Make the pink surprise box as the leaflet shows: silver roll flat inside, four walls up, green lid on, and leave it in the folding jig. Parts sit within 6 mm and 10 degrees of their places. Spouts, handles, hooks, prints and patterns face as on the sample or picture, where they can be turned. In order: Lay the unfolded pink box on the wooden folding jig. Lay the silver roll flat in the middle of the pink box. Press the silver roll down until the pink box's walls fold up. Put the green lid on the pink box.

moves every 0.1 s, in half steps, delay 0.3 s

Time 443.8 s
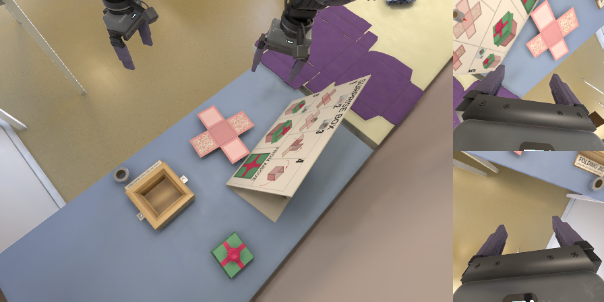C566 R446627376504600491467493406094e475578465 L539622360489599493403491521094e616532346

hold
B501499502
B503497507
B506495515
B509493523
B513490530
B516488537
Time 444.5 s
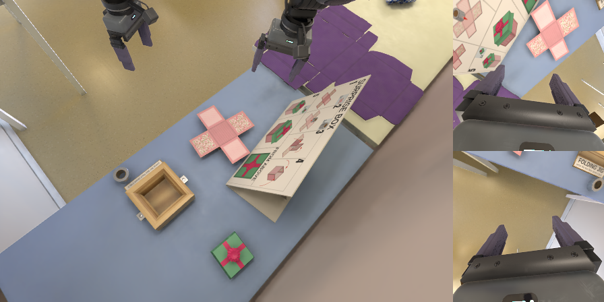C566 R446627375504600491468493405094e474578465 L539622360489599493402491520094e617532347

B519486543
B521484549
B523482555
B526480561
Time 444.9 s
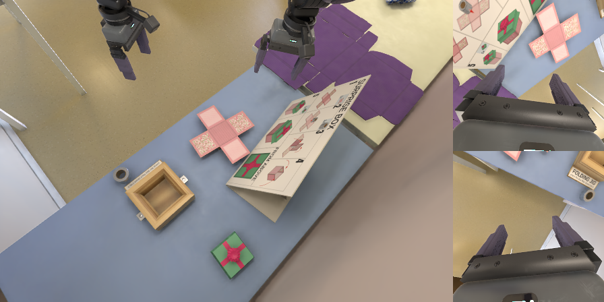C566 R447627366505600492478493403094e467578459 L541622360490599492401491510094e619532354

B528479566
B530478570
B532476574
B534475577
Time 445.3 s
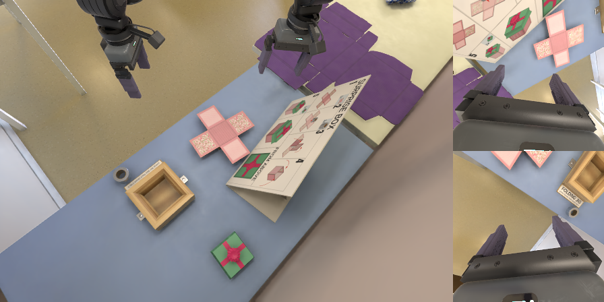C566 R450627351506600493495493400094e454578447 L544622362491599490401491493094e622532369

B535475579
B535475582
B536474583
B536474583
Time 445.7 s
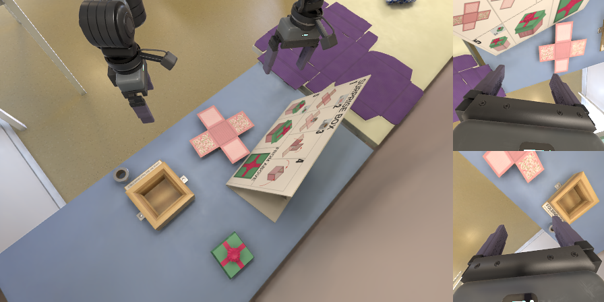C566 R459627333508600495518493402094e441578427 L547622365494599488405491470094e622532389

B536474582
B535475581
B535475580
B534476578
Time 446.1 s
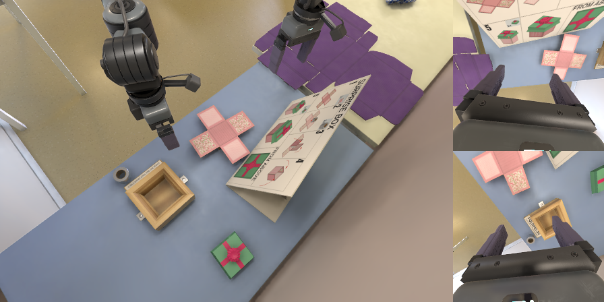C566 R473627315509600497542493409094e432578403 L550622368497599487416491447094e617532411

B532476575
B531477571
B529479567
B527480563
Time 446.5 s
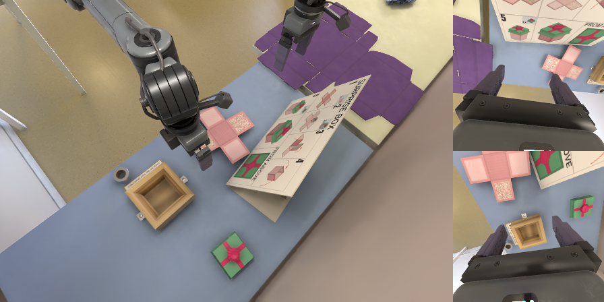C566 R490627303509600499562493422094e429578377 L552622373500599487431491428094e606532430

B525482558
B522483552
B519485545
B516487539
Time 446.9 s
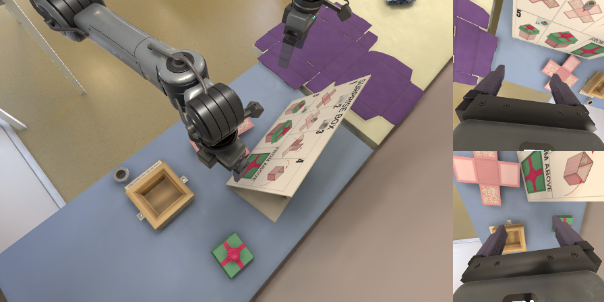C566 R506627295509600501577493436094e432578355 L553622377503599487447491416094e594532444

B513489532
B511492525
B508494518
B504496511
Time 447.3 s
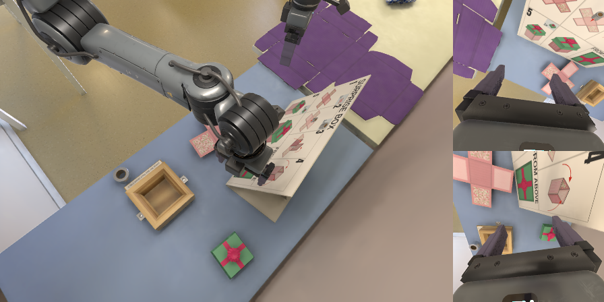C566 R516627293509600502584493446094e436578341 L553622379505599488457491410094e584532452

hold
hold
hold
hold
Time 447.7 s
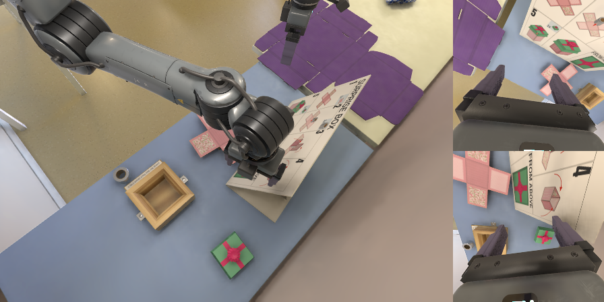C566 R522627292509600503587493451094e438578335 L553622380505599488463491408094e580532455

R500500500496456499500 L500500500498458506500
R500500500491410498500 L500500500495416509500
R500500500490394497500 L500500500496402512500
R500500500491394498500 L500500500495402514500
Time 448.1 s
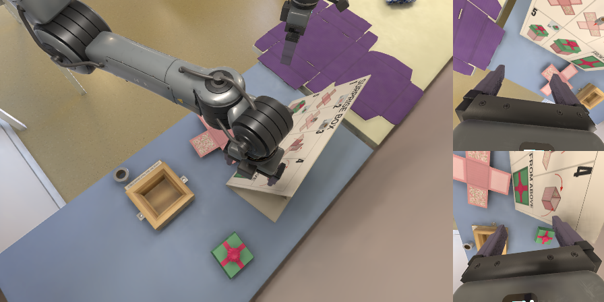C566 R521627292509600503587493451094e438578335 L553622380505599488463491408094e580532455

R500500500491396498500 L500500500495400514500
R500500500491396495500 L500500500496400512500
R498500499491394495500 L497500500496400512500
R500500500491394498500e498500499 L500500500494400511500
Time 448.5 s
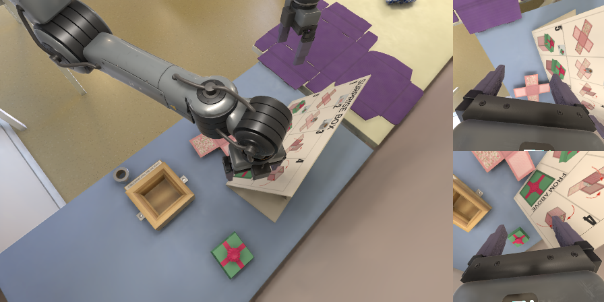C566 R522627292509600503594491533094e438578336 L553622380505599488539487409094e579533456

R500500500491396498500 L500500500494402511500
R499500502490388497500 L499500502495402514500
R498500499490390497500 L500500500495400514500
R501500498490394497500e497502498 L503500500496400512500e485518506
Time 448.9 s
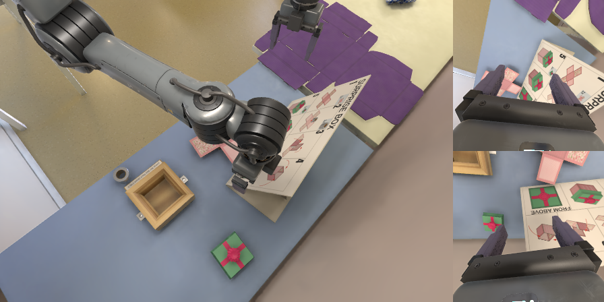C566 R522627292509600503553493584094e439578336 L553621380506599488588489453094e577535457

R500500500490394497500 L500500500496400512500
R498502503490394497500 L497502500496406512500
R489504501491430498500 L498508496495438509500
R476508505494468498467 L495516494498470506493
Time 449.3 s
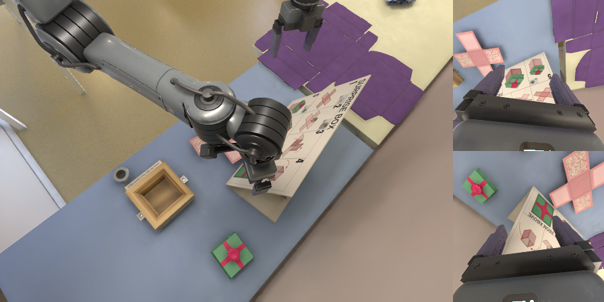C566 R522627292509600503476499597094e439578336 L553621380505599488597498526094e574537458

R454518507492478497500 L489528489498476506500
R440526509490474497500 L485538483497472508500
R429530511488472496500 L481542483497468510500
R427530512486470495500 L482542481496468512500
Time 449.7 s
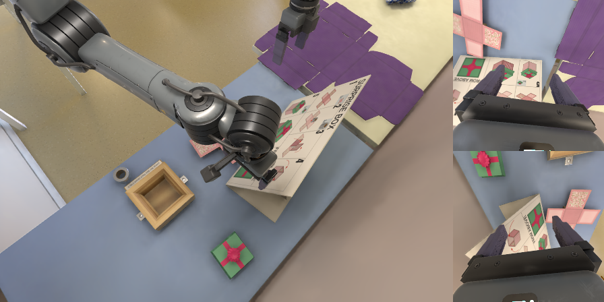C566 R518628293510599501428506569094e436579337 L552624379504599488571506570094e571541459

R426530511485468496500 L480542480495468514500
R429528511485468496500e407502519 L480540480496468515500
R429528511485468496500 L480536480498468516500
R427528512484470498500 L482534481498468516500
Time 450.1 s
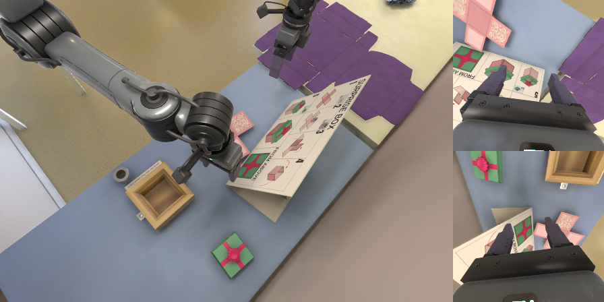C566 R504634294513599495416514553066e420582342 L549632376500599486554512583087e565548458

R427528510481470498500 L480534480497468518500
R430526509481470498500 L480532480495470519500
R430526509483470499500e393460448 L480530480497470520500
R431526510483470499500e401452442 L482526481499470522500
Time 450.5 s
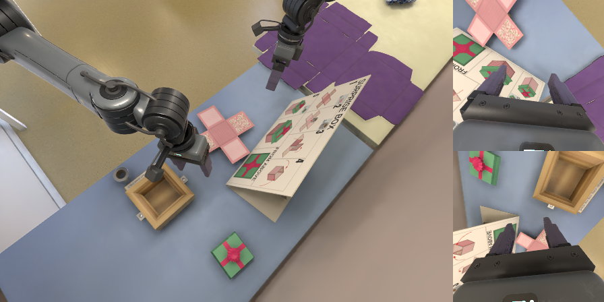C566 R486641297519597486406522526061e398581343 L544641371491598482527520594087e558555457

R430526512480472500500e409444435 L482524481499472522500
R429526511480472500500e422442437 L481524483500472523500
R430524509479472501500e438444450 L481522483500474526500
R431524508477472500500e453452466 L482520481500474526500
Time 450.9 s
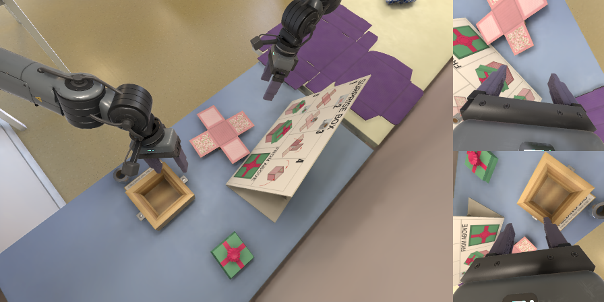C566 R473646299523595478403524503061e375573331 L541647367482596478505524597087e552560456

R433524512476474502500 L483518482500474526500
R431524510475474503500 L481518483502476527500
R433520509475474503500 L482516484502478527500
R432520506475476503500 L483514482504478528500
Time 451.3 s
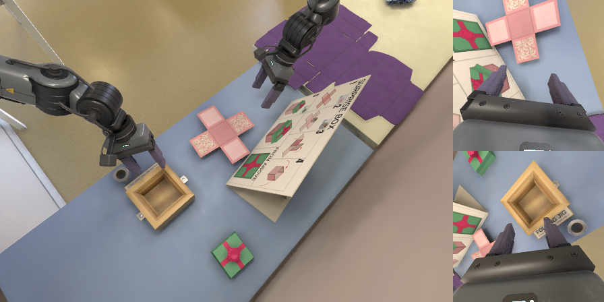C566 R456652301530590467406522476061e361561320 L536653362468590472477522595087e548565452

R433522509474478505500 L482512484505478529500
R434520510474478505500 L483510482504480528500
R441518511476480505500 L484508485502484527500
R451514508479482504500 L487506487505486524500
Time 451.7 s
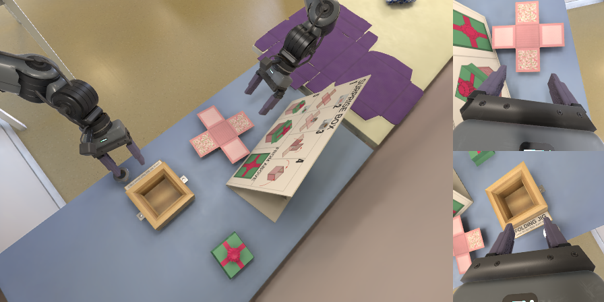C566 R440657303535583457412513455061e355555319 L532656358455583467457513590087e544569447

R469510504488488503500 L493504492503490515500
R484504501493496502500 L495502496501496508500
R494502501
L501500498
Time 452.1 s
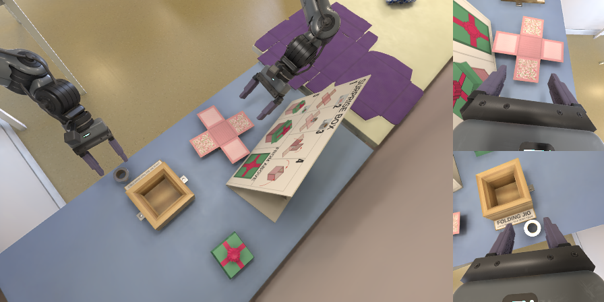C566 R429660304539577449419502442061e352553322 L529658356445575463446502584087e543572442

hold
R500500500
hold
hold
R502518497 L496520499
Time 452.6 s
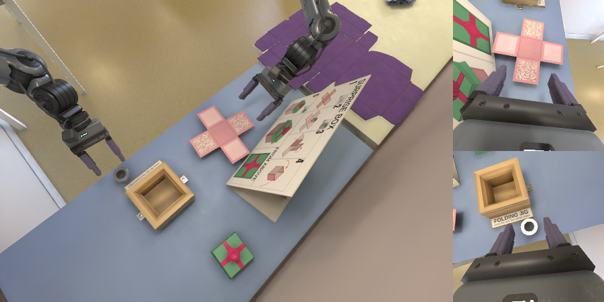C566 R427660304539576447420500440061e352553323 L529658355443573462445500583087e543573440

R508540493500498500497 L491540495
R511558489 L487558490
R513566490500500500500 L487566490500500500497
R509556492 L488558493500500500496
R508540493500500500497 L491542495
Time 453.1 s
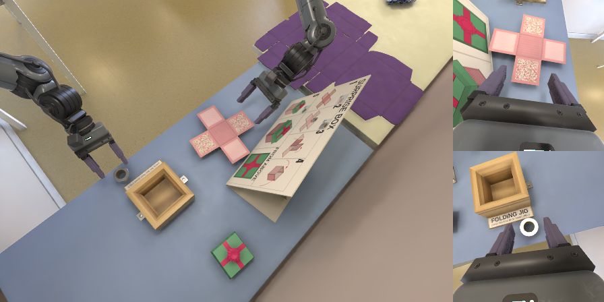C566 R428665304539575448420500440061e354556324 L527662355443573462445500583087e542574438

R501524496 L495524496
R501510498500500500497 L498510499
L500502500500500500497
R501500498500500500497
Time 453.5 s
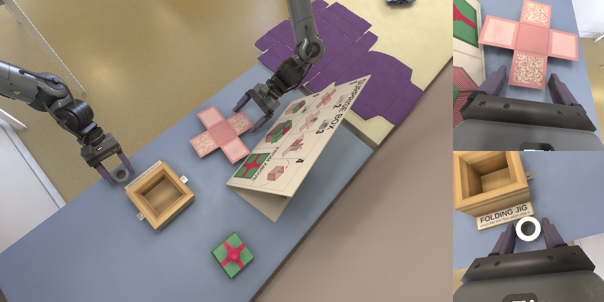C566 R430677302540575447420500440055e361563327 L525675353442572462445500583084e541576430

L501500498500500500497
R500500500500500500497
L500500500500500500497
R499500502502500501497
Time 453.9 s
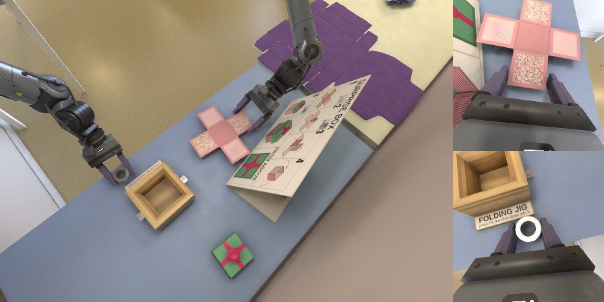C566 R430678301540575447420500440049e362564327 L525676353442572462445500583080e541577429

L500500500500500500497
R500500500500500500500
R500500500500500500496
R500500500500500500508
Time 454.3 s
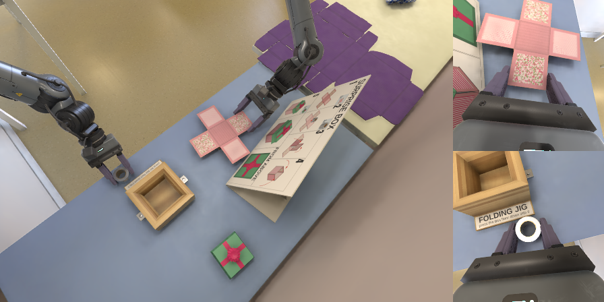C566 R430678302540576448420500440047e361564327 L525676353442572462445500583074e541577428

hold
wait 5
R500492500 L498488499
R500482500 L492474494500498500500
R497470498 L480460480
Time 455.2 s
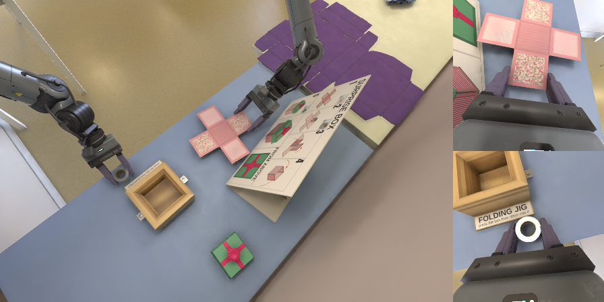C566 R430678301539576448420500440047e361564327 L525676352442572462445500583072e541577428

R494460495 L462450464500496500500
R485456486 L447450444
R479460481 L436458436500494500500
R474464475 L430472426500492500500
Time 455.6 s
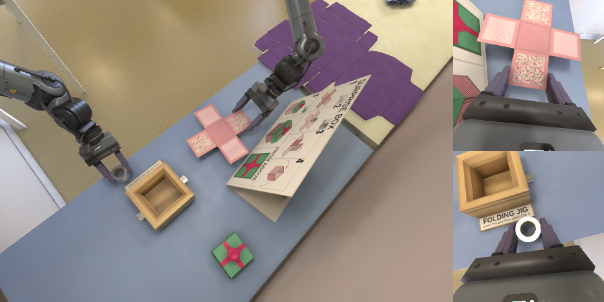C566 R430673301539576448420500440047e359562326 L522669349443573461444500583072e539576432

R472466474 L428486427500494500500e448518463
R472464474 L426496423500494500500e438518452
R471464472 L427502421500492500500e428516450
R470466474 L426504423500492500500e427510447
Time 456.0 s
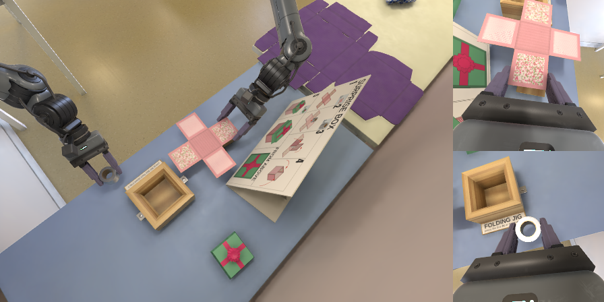C566 R425664297539576448420500440047e353554321 L508662335445573459440500580072e531579430

R471466475 L424502424500492500500
R474468475 L426502426500492500500
R475470476 L434502429498492499500
R481478483 L445502440498494499500
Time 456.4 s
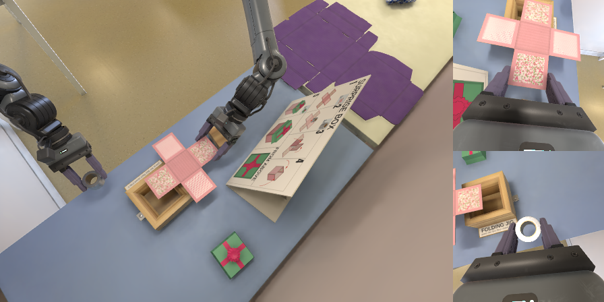C566 R419657291539576448420500440047e348546315 L492662317447573456436500577072e517582418

R487486490 L459502458500496500500
R495494496 L480500480
L495500494
L500500500
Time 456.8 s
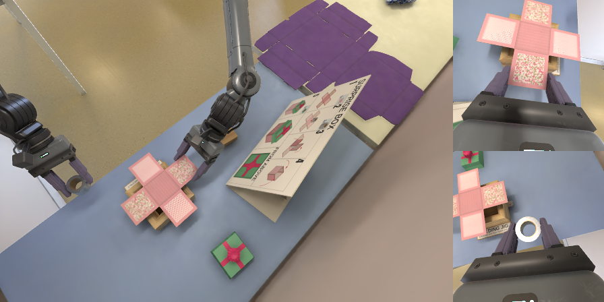C566 R414651286539576448420500440047e345538311 L478662303449572453432500573072e508582407

hold
hold
hold
L500512500
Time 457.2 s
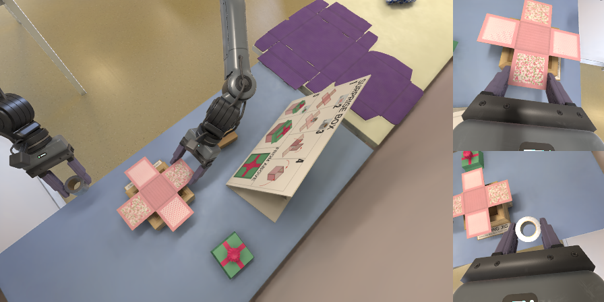C566 R414651286539576448420500440047e344536311 L477662301450573453432500573072e507582404

L499526502
L499530502
L500528500
L500520500
L500508500500498500511
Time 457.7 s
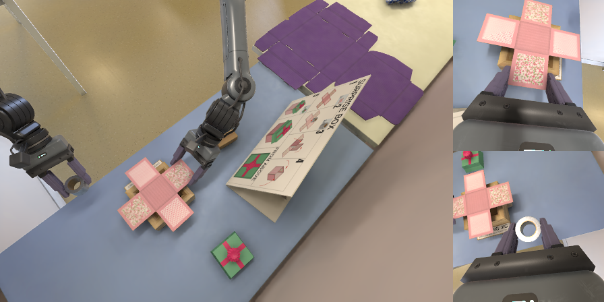C566 R414651286539576448420500440047e344537311 L477665301450572453432500573072e507582403

hold
hold
hold
hold
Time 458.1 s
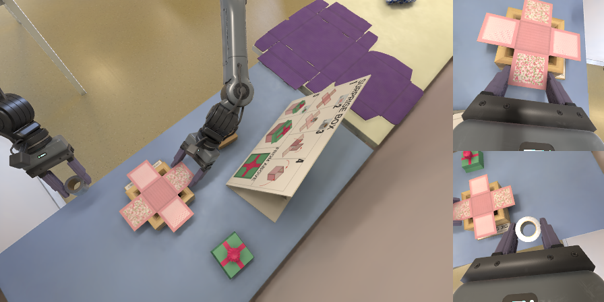C566 R414651286539576448420500440047e344537311 L477669301450572453431500573072e508581401

hold
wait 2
R500500500500500500504 L503488502
L508476506498500499460
L510468513496502495460e505504536
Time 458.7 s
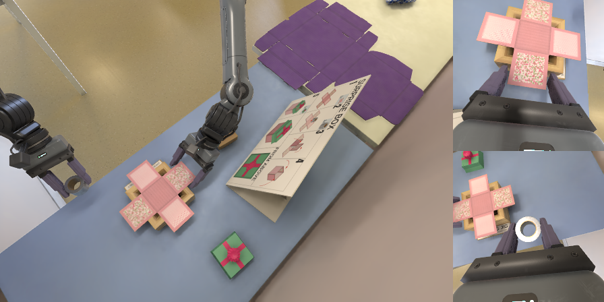C566 R414651286539576448420500440047e344537311 L477669301450572453431500572083e507581401

L508464516492504491460
L503470515484508488460
R503500500 L498482516479512481460
R513502500 L493490515474512478460
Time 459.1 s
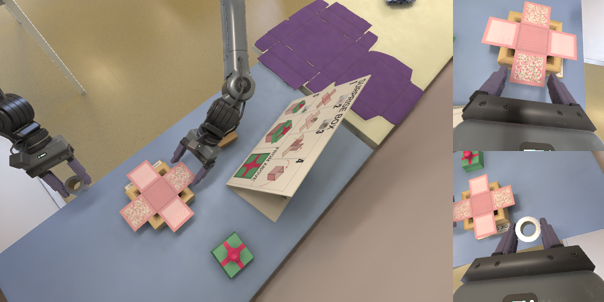C566 R414651286539576448420500440047e344537311 L478666302451573452431501573083e507582406

R526504500500498500500 L491492515473512476460
R540508498500496500500 L492492514473512476500
R550510498500496500500 L493492512473512476500
R557510498500496500500 L492492514473514476500
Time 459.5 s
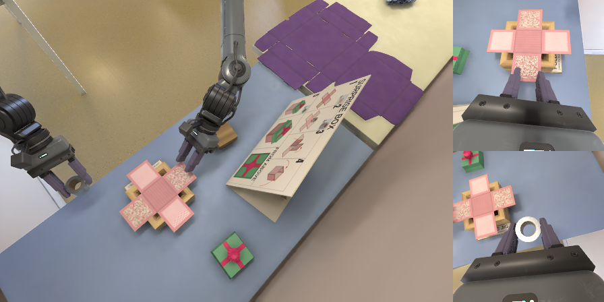C566 R415651286539576448420500440046e345537311 L478660306457571445439522576026e508582416

R557510498500494500500 L492492517471514475500
R557512498500494500500 L491494515473512476500
R555512497500494500500 L492496514473512476500e513498523
R557510498 L492500514473512476500
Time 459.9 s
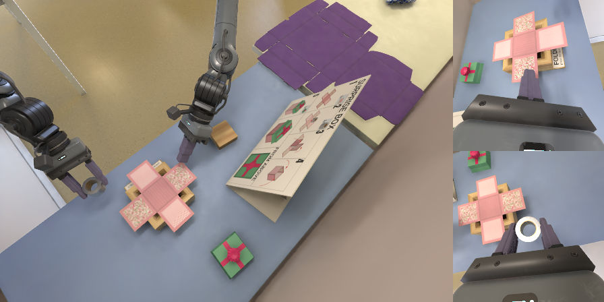C566 R425653286541575449422500437046e348543312 L476658309464566435453547574000e509581425

R557510498500496500500 L492502514473512476500
R556510500500494500500 L488502516473512476500
R557512498500494500500 L491502515473512476500
R557512498500494500500 L491500515473514476500
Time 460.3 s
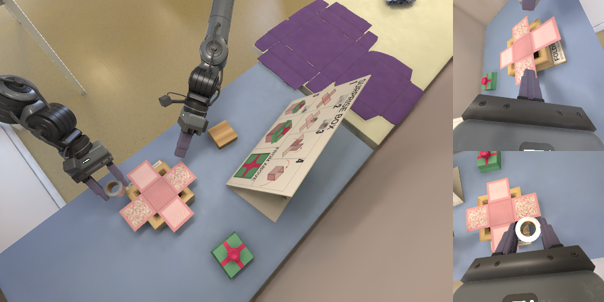C566 R438655286543575450425500434046e353550313 L474657312468558425471569566000e511581430

R557510498500494500500 L491502515474514475500
R554510499 L491502515474512478500
R551510499500496500500 L491500515476510479500
R540506500 L494500511482508484500
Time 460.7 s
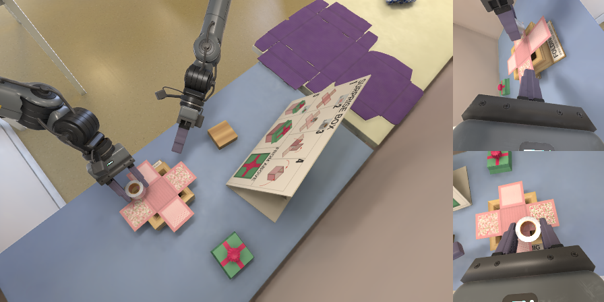C566 R450658286545575452428500431046e360557313 L472658316470547417491585552000e512580432

R524504498500498500500 L494500505487506490500
R511502499 L497500500
hold
L499500502500500500500
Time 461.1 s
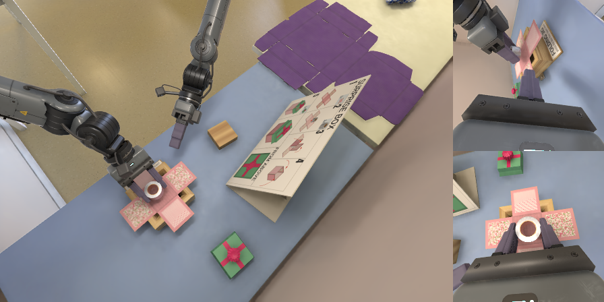C566 R461660286547575453430500429046e366562313 L470658319470538413508592538000e513580433

hold
R500502500 L500500500
R500510500
R500518500
R500518500
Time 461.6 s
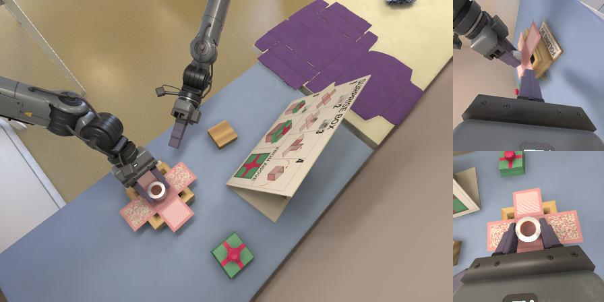C566 R463660285547575454430500429046e367563313 L470658319470536412511593534000e513580432

R501514498500500500512
R501508498
hold
hold
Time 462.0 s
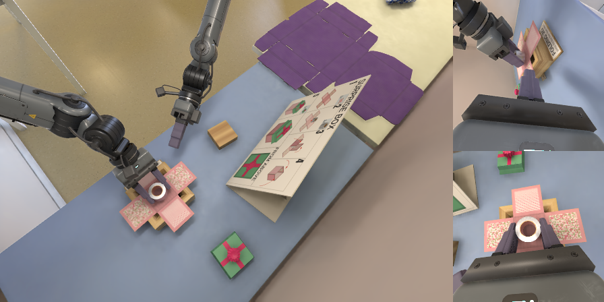C566 R463663285547575454430500429046e369564314 L470658319470536412511593534000e513580432

hold
hold
R498490499
R500478500
R500468500503500502500
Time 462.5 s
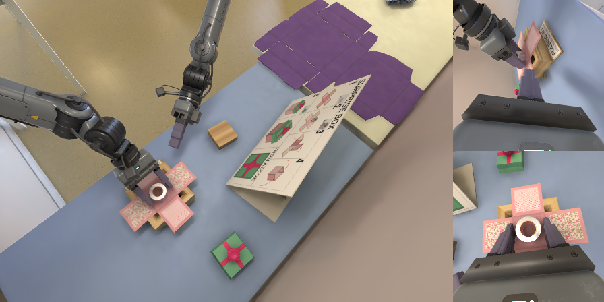C566 R463664285547575454430500429058e370565314 L470658319470536412511593534000e513580432

R499464502508500506462
R500474500515500514500
R500490500520500520500
R502498501523498523500
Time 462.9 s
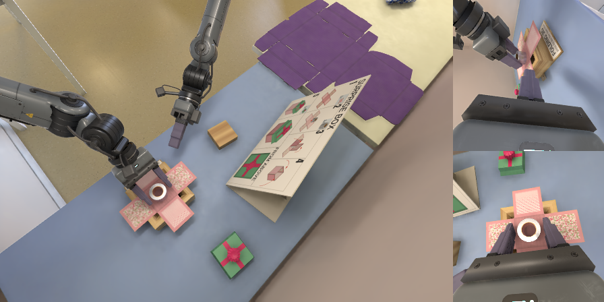C566 R463661285547576454430500429058e367563313 L469658319470536412511593534000e513580432

R499504504526498525500
R498504503526500525500
R499504502528500526500
R496504502528500526500
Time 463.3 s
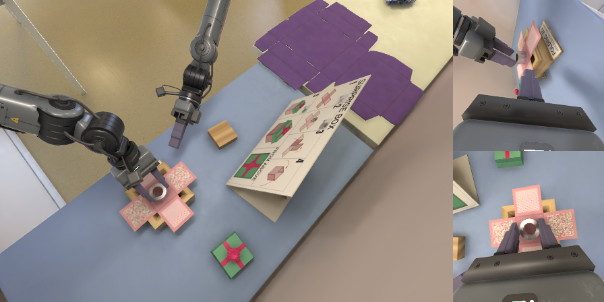C566 R463657286535587465430500428034e367560308 L470658319470536412511593534000e513580432

R496504502528500526500
R495506504526500525500
R499506504521500521500
R499512504515500517500
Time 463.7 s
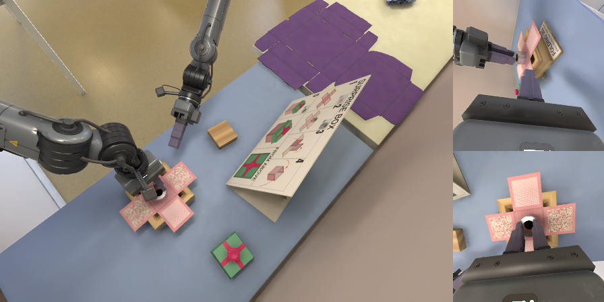C566 R462657286520596481430500428020e375564306 L469658319470536412511593534000e513580432

R500520503510500510500
R499526502
R499530502
R499532502
